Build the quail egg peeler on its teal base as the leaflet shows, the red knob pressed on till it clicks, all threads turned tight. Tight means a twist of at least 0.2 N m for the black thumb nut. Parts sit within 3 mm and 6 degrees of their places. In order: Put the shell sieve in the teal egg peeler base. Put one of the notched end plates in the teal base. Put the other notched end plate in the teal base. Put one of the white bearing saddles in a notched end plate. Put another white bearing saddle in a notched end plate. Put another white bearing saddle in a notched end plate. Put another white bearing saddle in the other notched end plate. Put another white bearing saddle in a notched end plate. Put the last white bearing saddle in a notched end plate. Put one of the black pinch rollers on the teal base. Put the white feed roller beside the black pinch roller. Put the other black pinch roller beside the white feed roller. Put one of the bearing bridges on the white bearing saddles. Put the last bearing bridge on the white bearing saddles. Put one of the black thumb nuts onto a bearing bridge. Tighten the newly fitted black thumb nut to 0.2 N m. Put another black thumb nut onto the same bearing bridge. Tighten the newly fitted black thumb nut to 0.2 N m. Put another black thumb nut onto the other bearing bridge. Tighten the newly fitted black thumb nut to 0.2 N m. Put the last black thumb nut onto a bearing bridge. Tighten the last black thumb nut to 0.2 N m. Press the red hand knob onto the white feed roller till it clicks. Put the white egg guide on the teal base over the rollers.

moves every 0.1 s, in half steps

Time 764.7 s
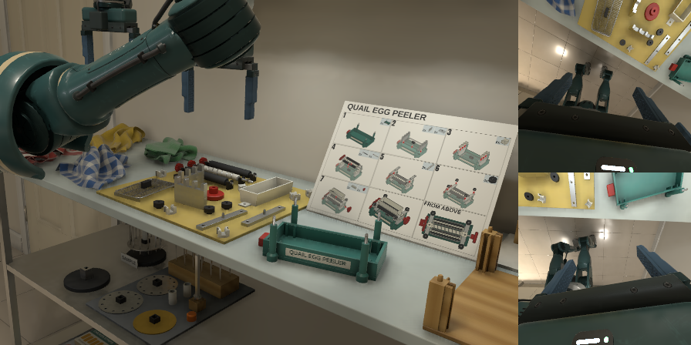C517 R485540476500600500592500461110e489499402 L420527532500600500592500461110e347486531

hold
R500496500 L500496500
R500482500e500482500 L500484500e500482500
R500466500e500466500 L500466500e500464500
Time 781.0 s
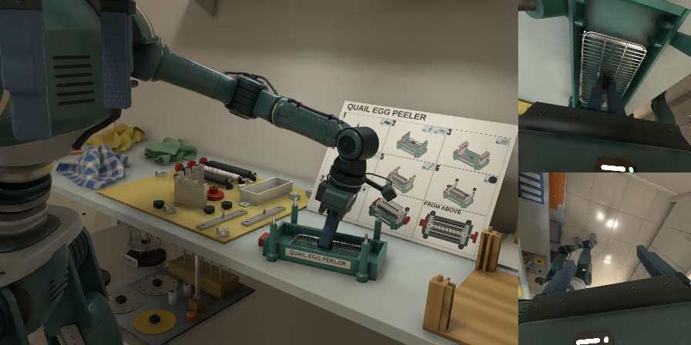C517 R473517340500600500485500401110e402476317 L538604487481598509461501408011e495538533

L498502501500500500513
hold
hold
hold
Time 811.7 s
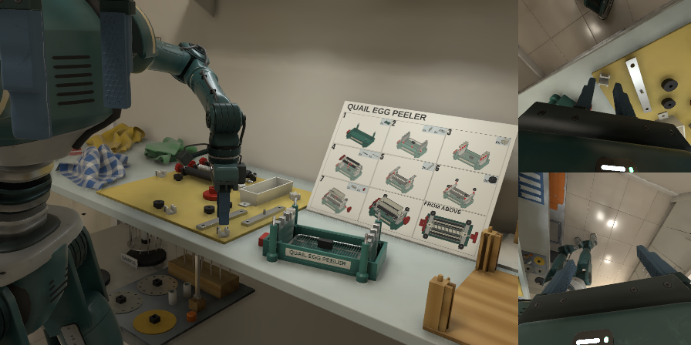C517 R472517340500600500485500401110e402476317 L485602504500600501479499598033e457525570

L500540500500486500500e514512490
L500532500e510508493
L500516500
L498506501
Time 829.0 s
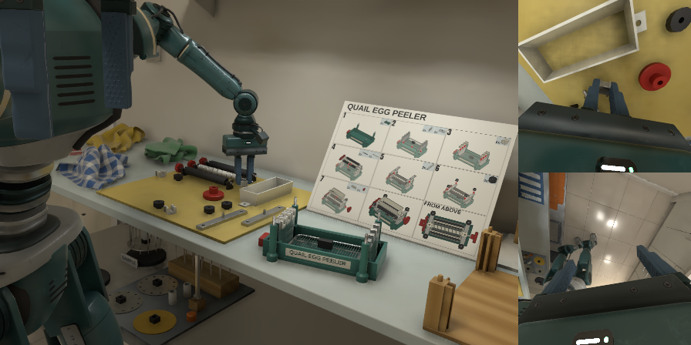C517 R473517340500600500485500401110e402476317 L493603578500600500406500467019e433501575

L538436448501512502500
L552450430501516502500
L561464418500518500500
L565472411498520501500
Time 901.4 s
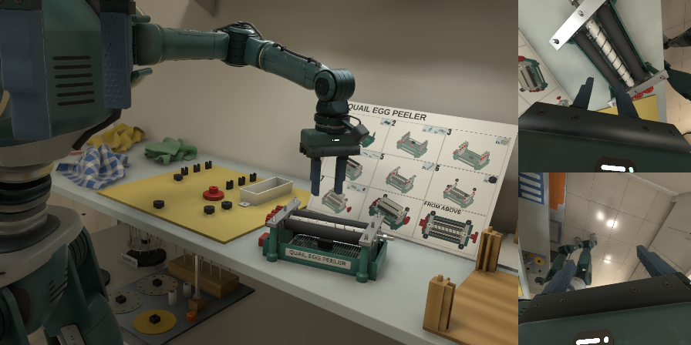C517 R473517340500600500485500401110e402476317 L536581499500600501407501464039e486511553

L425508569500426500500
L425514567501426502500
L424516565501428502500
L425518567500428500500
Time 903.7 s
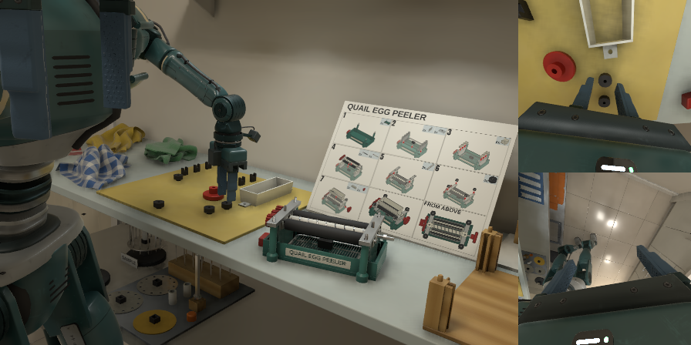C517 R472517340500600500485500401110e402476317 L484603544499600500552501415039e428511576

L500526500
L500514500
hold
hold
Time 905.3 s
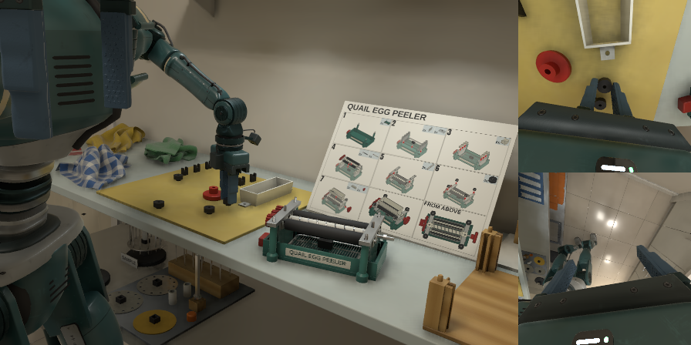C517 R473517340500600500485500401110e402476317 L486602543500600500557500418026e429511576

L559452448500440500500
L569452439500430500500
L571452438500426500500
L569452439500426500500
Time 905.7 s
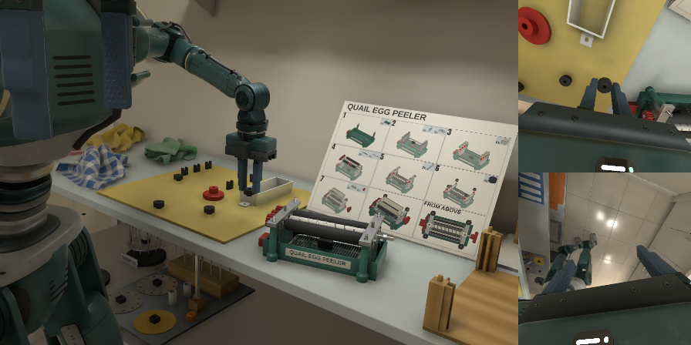C517 R473517340500600500485500401110e402476317 L500592531500600500589500455026e444513575

L569452439499426498500
L569452439499426498500e586492473
L570454441500428500500e587486469
L566458444499432498500e579486465
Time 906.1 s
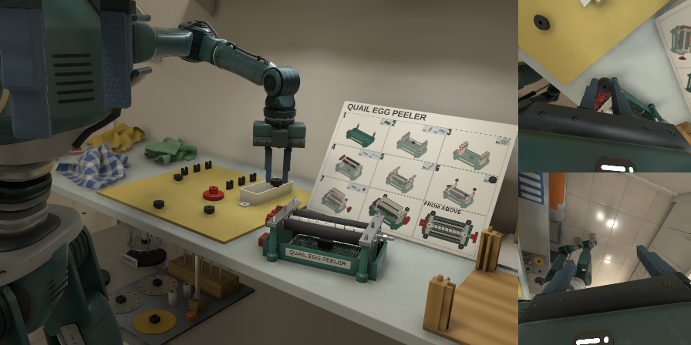C517 R473517340500600500485500401110e402476317 L515581518500600500600500508026e463511569

L558466451499440498500e565488465
L538488467499460498500
L514510485500482500500
L501514497
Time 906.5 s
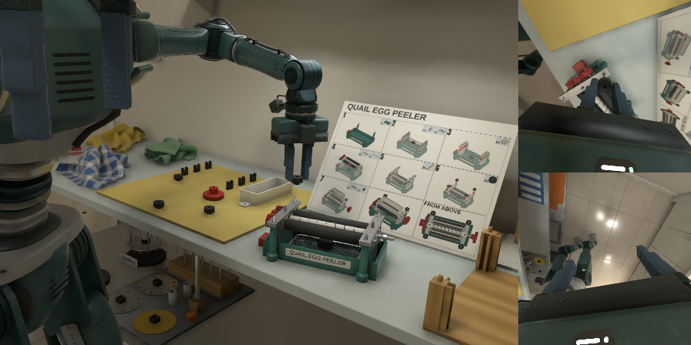C517 R473517340500600500485500401110e402476316 L523578510500600501593500538026e473510564

L501506502
hold
hold
hold
L500522500
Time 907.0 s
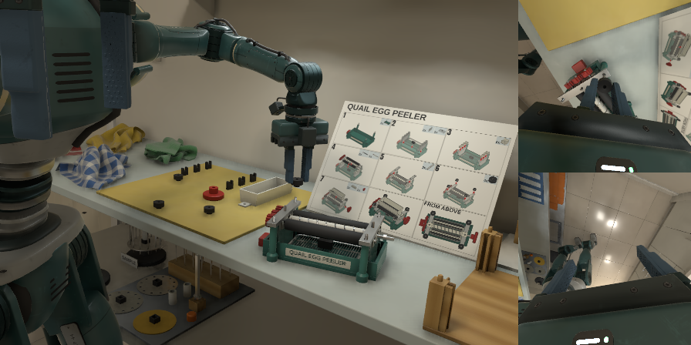C517 R473517340500600500485500401110e402476316 L524579511500600501593500538026e473510564

L499540498497498499500
L499536498
L500520500
L500514500
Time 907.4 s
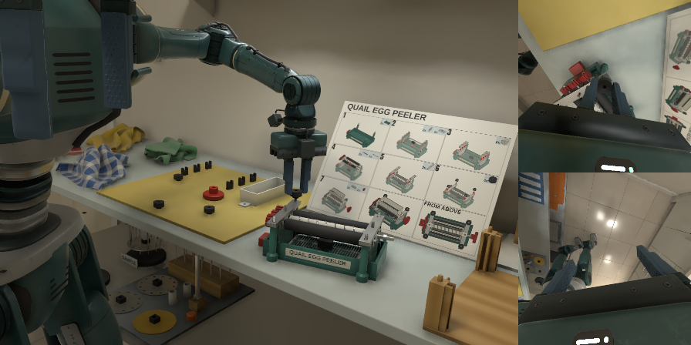C517 R473517340500600500485500401110e402476316 L524586511500600500592500539026e473512563

L500514500
hold
L500506500
hold
hold
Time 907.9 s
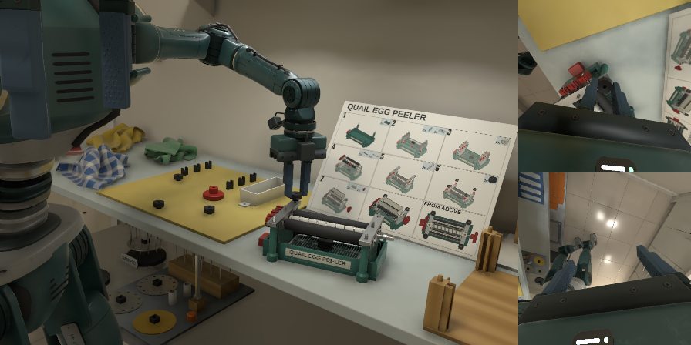C517 R472517340500600500485500401110e402476316 L523587510501600499592500539026e474513563

L500506500500546500500
L500506500502592499500e506494498
L500506500502610499500
L500506500502610499500
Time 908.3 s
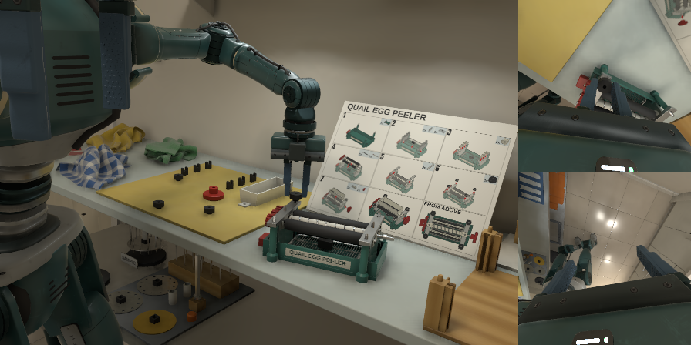C517 R472517340500600500485500401110e402476317 L524587510500600500597500477026e474512563

L500506500500612500500
L500506500500610500500
L500506500502612499500
L500506500502612499500e504496499
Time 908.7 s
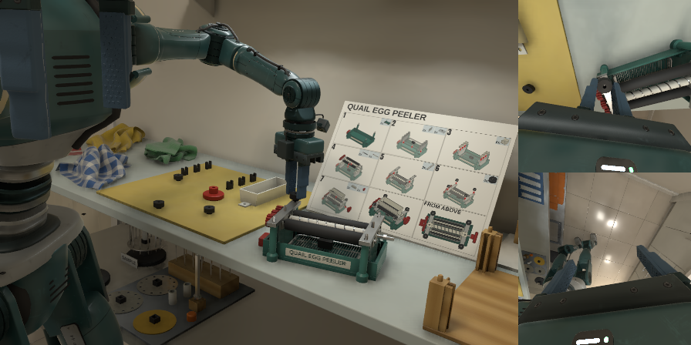C517 R472517340500600500485500401110e402476317 L524587510501600500549499413026e474512563

L500506500502612499500
L500506500502612499500
L500506500503610501500
L501506502503610501500e504498499
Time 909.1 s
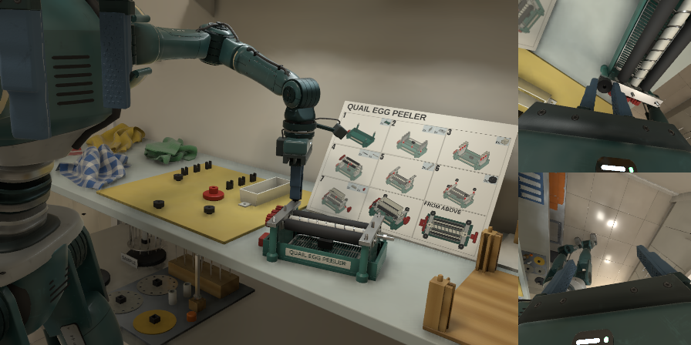C517 R472517340500600500485500401110e402476317 L524587510500600500470500404025e474512563

L501504502502612499500
L501504502502612499500
L501504502502612499500e504498499
L501504502502612499500
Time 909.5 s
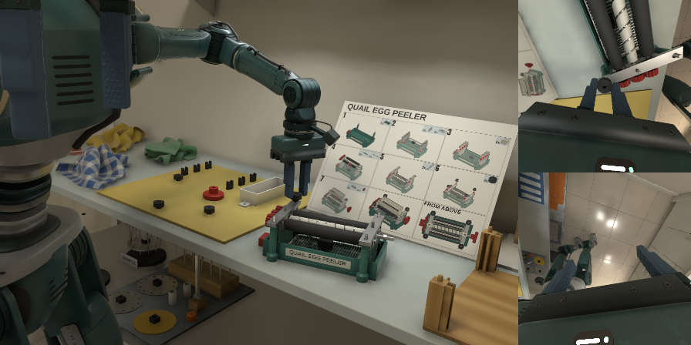C517 R472517340500600500485500401110e402476317 L524587510500600499410500457025e474512563

L501504502502612499500
L501504502502610499500e504498499
L501504502501610497500
L501504502501612497500
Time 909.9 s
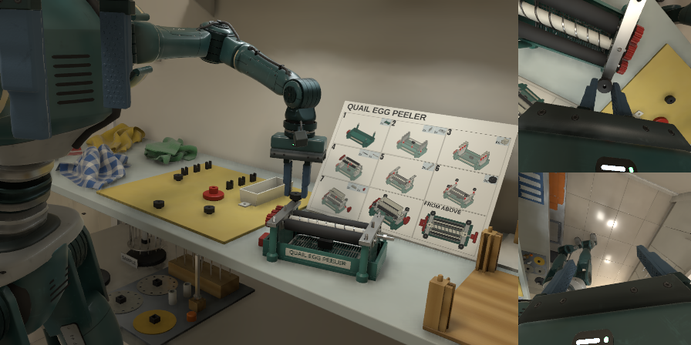C517 R472517340500600500485500401110e402476317 L523587510500600499407500536025e474511563

L501504502501612497500e504498499
L501504502502612499500
L501504502502610499500
L501504502501610497500
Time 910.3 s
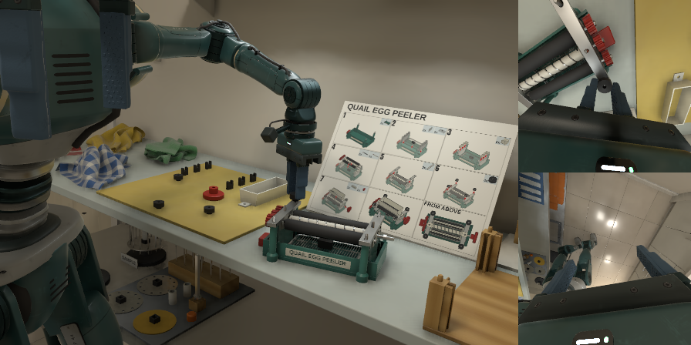C517 R472517340500600500485500401110e402476317 L523587510500600500464500593025e474511563

Re501500502 L501504502502610499500e502496499
L501504502502610499500
L501504502500612500500
L501504502502604499500
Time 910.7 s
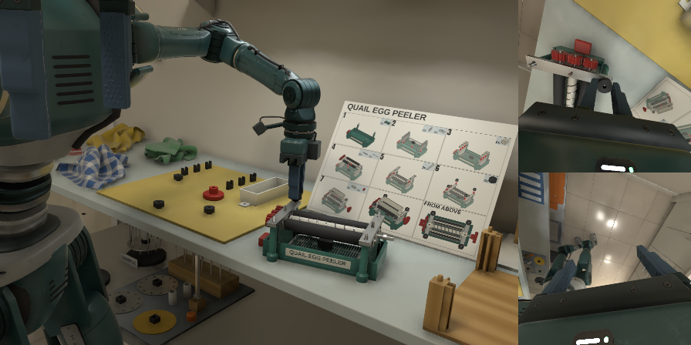C517 R472517340500600500485500401110e402476317 L523587510500600499542501591025e474511563

L501504502502566499500
L501504502500526500500
hold
hold
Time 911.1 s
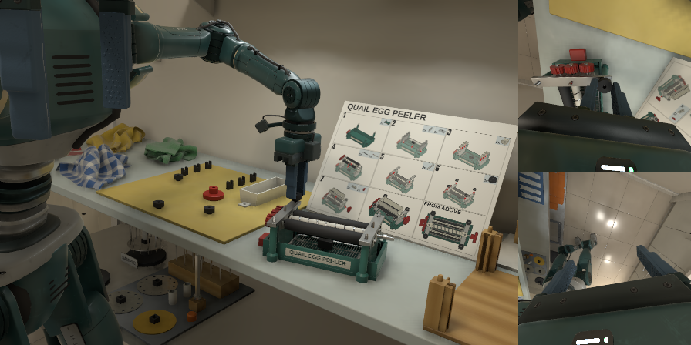C517 R472517340500600500485500401110e402476317 L523587510500600499560500580025e474511563

L500504500500454500510e504496499
L500504500500408500500
L502502499500390500500
L500500500498390501500
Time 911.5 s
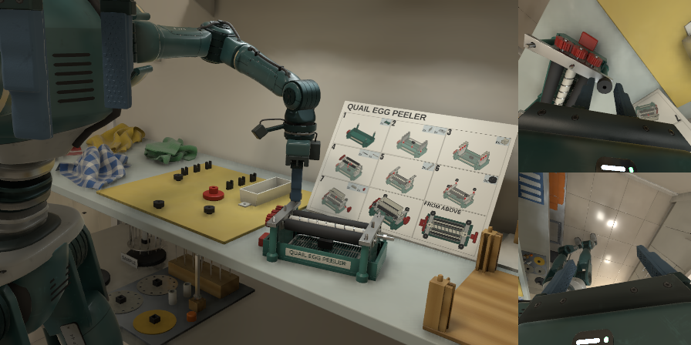C517 R473517340500600500485500401110e402476317 L524588510500600500500500600035e474511563

Re501500502 L500498500498390501500e500496500
L501498502500388500500
L500498500500390500500
L500500500498390501500
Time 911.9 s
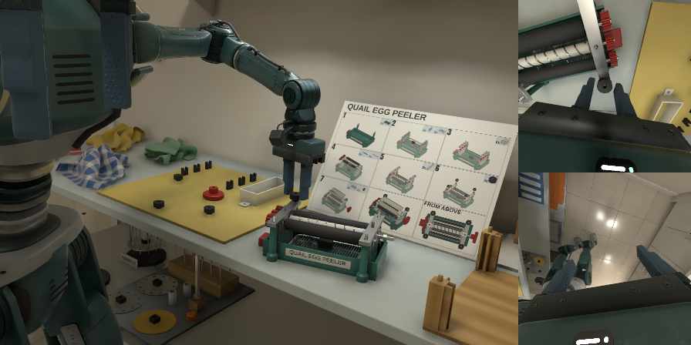C517 R473517340500600500485500401110e402476317 L524587510500600500426501567035e474511563

L500502500498390501500e502500499
L500502500500390500500
L500500500500388500500
L500500500498388501500
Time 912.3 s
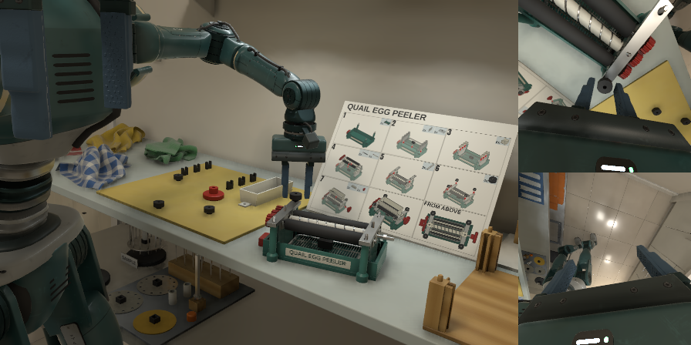C517 R473517340500600500485500401110e402476317 L524588511501600500400501491035e474511563

L500500500498388501500e502498499
L500500500498390501500
L500500500500390500500
L500500500501388502500
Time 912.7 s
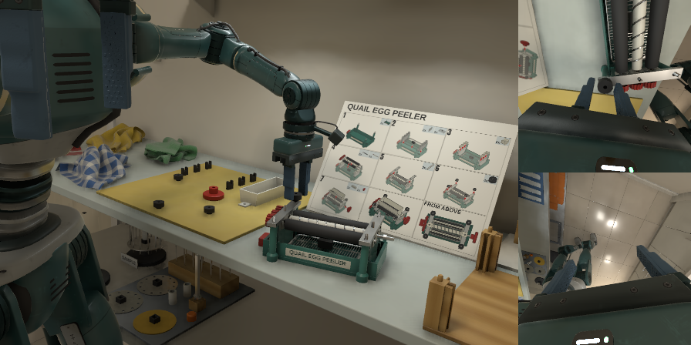C517 R473517340500600500485500401110e402476317 L524588511500600500439500421035e474512563

L500500500498388501500e502498499
L500500500498390501500
L500500500500390500500
L500500500500390500500
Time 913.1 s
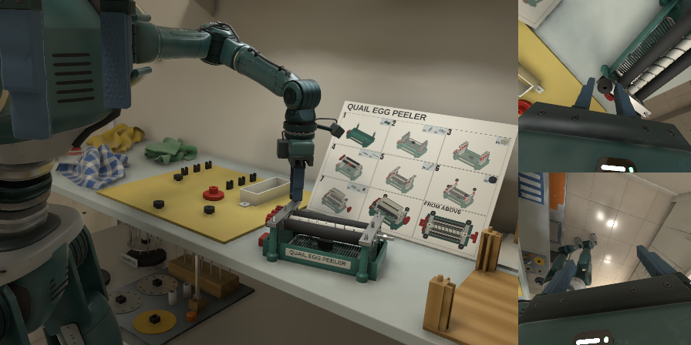C517 R472517340500600500485500401110e402476317 L524588511500600500518500402035e474512563

L500500500498390501500e501498502
L500500500498390501500
L500500500500390500500
L500500500500390500500
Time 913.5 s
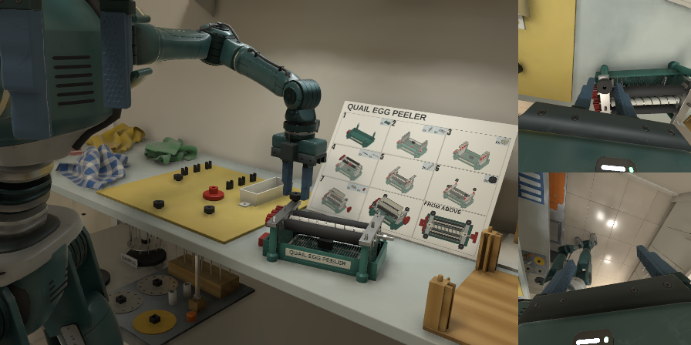C517 R472517340500600500485500401110e402476317 L524588511500600500584500446035e474512563

L500500500500388500500e499498503
L500500500500390500500
L499500498500390500500
L500500500498398501500
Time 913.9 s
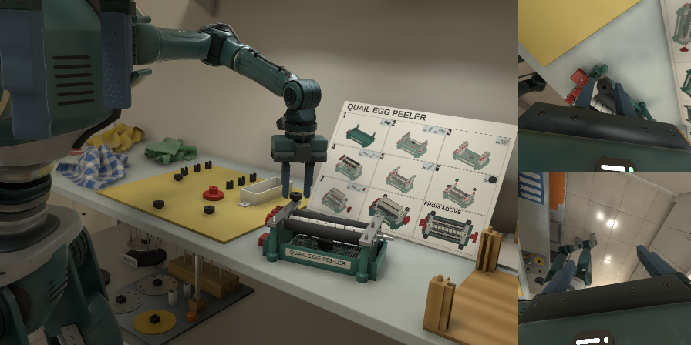C517 R473517340500600500485500401110e402476317 L524588510500600500597500525035e474513563

L500500500499436498500
L500498500499476498500
L500498500500496500500
hold
L500500500
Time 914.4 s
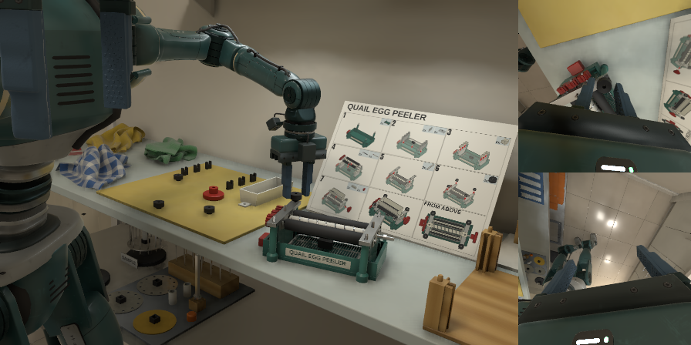C517 R473517340500600500485500401110e402476317 L524587510500600500590500544035e474513563

hold
L500500500500508500465
L500500500500546500500e504492499
L500500500500588500500
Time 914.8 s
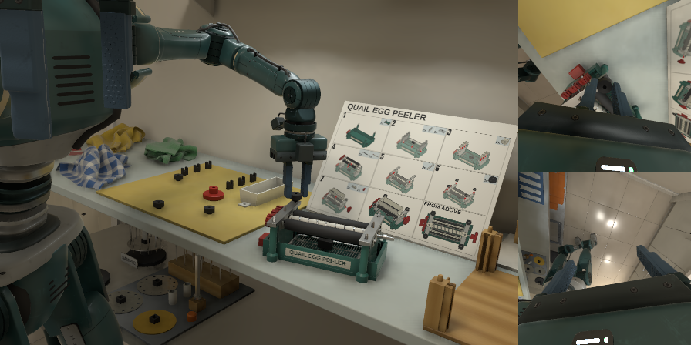C517 R472517340500600500485500401110e402476317 L524587510500600500598500521026e474512563

L500500500502608499500
L500500500502610499500
L500500500500610500500
L500500500500612500500e501494502
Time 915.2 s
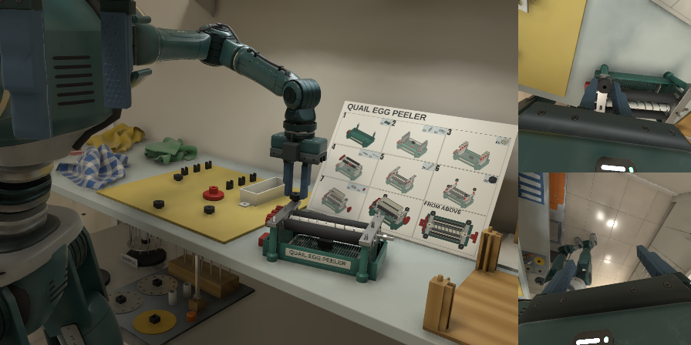C517 R473517340500600500485500401110e402476317 L524587510500600499582500443026e474513563

L500500500502610499500
L500500500502610499500
L500500500500612500500
L501500502500610500500e499496503
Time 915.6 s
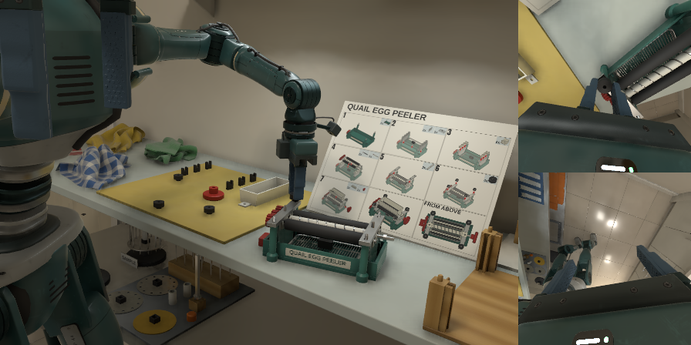C517 R473517340500600500485500401110e402476317 L524587510500600499513499401026e474512563

L501500502502610499500
L500500500502612499500
L500500500502610499500
L501500502502610499500e502494499
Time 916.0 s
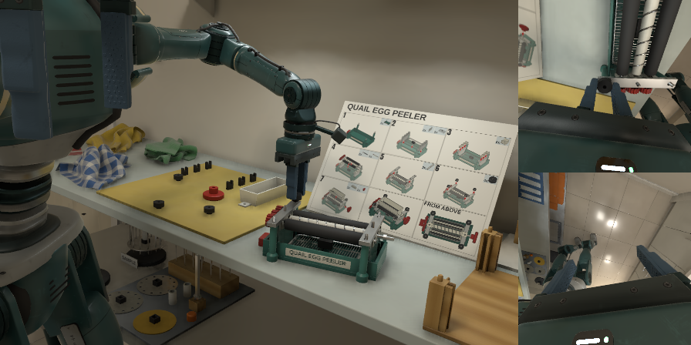C517 R473517340500600500485500401110e402476317 L524587510500600499436499423026e474512563

L501500502502610499500
L501500502501610497500
L501500502501612497500
Re501500502 L501500502501612497500e502494499
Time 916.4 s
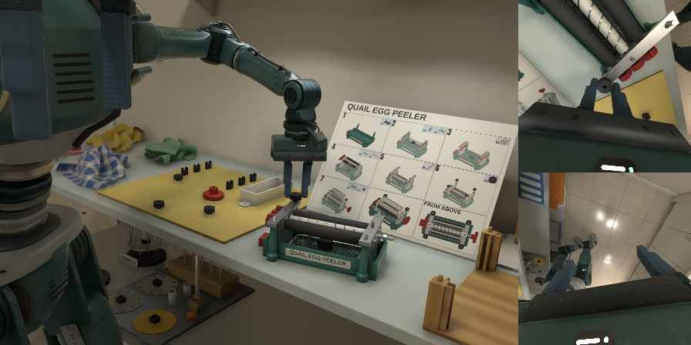C517 R473517340500600500485500401110e402476317 L524587510500600499400499496026e474512563

L501500502501610497500
L501500502501610497500
L501500502501610497500
L501500502501612497500
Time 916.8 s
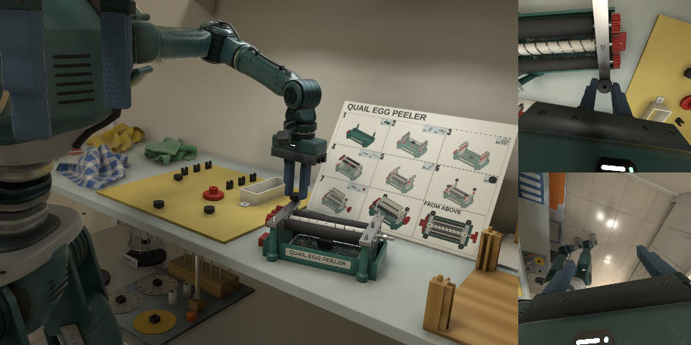C517 R473517340500600500485500401110e402476317 L523588510500600500429500570026e474511563

L501498502501610497500e501496502
L501498502501610497500
L501498502500612500500
L501498502500610500500
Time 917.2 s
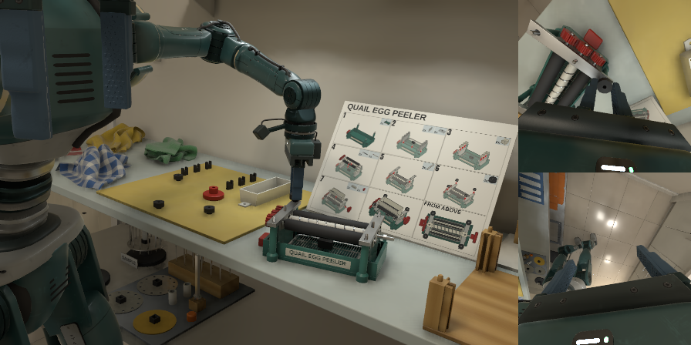C517 R473517340500600500485500401110e402476317 L523588510500600500504500600026e474511563

Re501500502 L501498502502610499500e500494500
L501498502501602497500
L501498502499566498500
L501498502500524500500
